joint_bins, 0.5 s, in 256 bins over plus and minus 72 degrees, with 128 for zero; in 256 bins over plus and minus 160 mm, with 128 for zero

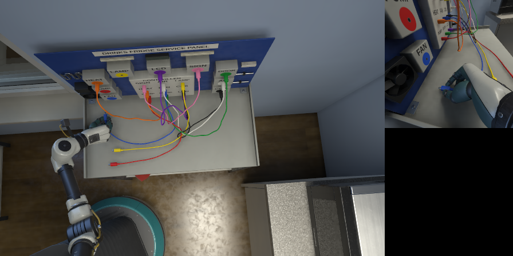R joints 18 -4 64 -59 -73 146, 529 -338 21, 62 -30 -73, -43 -90 0, 1, tips 15 35 125, 16 58 126, 7 44 68, -10 40 60, -20 39 54. Torso joints 440. Base. Camera 142 -557 1270, 16 -7 -98, -41 -91 0

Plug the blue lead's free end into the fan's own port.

128 128 126 127 128 129 0 128 126 129 128 130 129 128 128 126 128 129 127 127 129 126 128 128 128 128
